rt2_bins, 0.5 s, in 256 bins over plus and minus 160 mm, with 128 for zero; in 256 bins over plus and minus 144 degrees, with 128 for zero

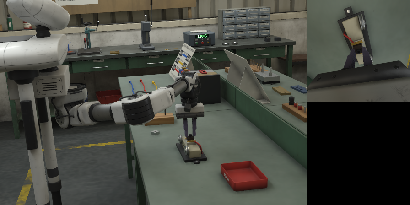R 706 20 87, -1 0 -100, -100 6 1, 21. Base. Camera 387 -1581 675, 11 96 -27, 99 -12 -5

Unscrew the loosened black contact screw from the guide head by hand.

0 128 128 129 128 128 72 206 128 128 128
